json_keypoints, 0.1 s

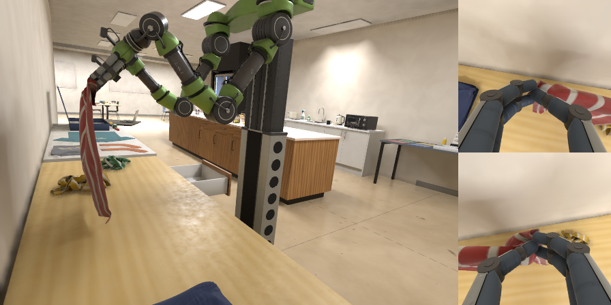R 692 -169 1296, 66 -6 -75, -9 -100 0, 0, tips 0 -4 141, 12 6 144, -12 6 145. L 695 155 1340, 66 6 -75, 8 -100 -1, 0, tips 0 3 140, 12 -5 144, -12 -6 144. Base. Camera 784 1032 1309, -54 -81 -21, -84 54 7
{"right": {"points": [612.4, -162.0, 1385.4, 692.7, -159.5, 1295.7, 690.8, -179.4, 1295.7], "thumb": [0.0, -3.7, 140.9], "index": [11.5, 5.7, 144.0], "middle": [-11.5, 6.0, 144.7]}, "left": {"points": [616.0, 148.4, 1429.5, 696.1, 145.4, 1339.6, 694.5, 165.4, 1339.7], "thumb": [0.0, 2.6, 140.2], "index": [11.5, -5.4, 144.1], "middle": [-11.5, -5.6, 144.2]}, "base": [0.0, 0.0, 0.000]}

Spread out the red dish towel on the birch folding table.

{"right": {"points": [674.5, -161.7, 1396.9, 754.7, -159.2, 1307.1, 752.8, -179.1, 1307.1], "thumb": [0.0, 12.7, 131.7], "index": [11.5, -9.3, 137.0], "middle": [-11.5, -10.1, 136.2]}, "left": {"points": [678.0, 149.4, 1440.4, 758.2, 145.6, 1350.6, 756.5, 165.6, 1350.5], "thumb": [0.0, -12.9, 131.1], "index": [11.5, 9.3, 136.9], "middle": [-11.5, 9.0, 136.8]}, "base": [-0.1, -0.1, 0.000]}
